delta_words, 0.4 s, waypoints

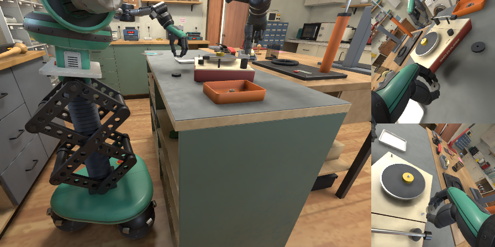R 250 82 793, 0 100 0, 30 0 95, 17, tips 16 30 124, 24 64 126, 7 61 126, -10 43 56, -22 42 51. L -34 128 999, 0 100 2, -94 0 34, 18, tips 15 -30 124, 24 -63 125, 6 -61 125, -10 -43 56, -22 -42 51. Base. Camera 1057, 1 47 88, 100 -1 0

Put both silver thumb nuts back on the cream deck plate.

R right 0 close 15t502525490i498484495m499491496r500500500l500500500 L right 82 up 38 near 8 tipaway 2 ccw 23 tipright 1 close 14t501478493i498509497m500511495r500500500l500500500 B500500500
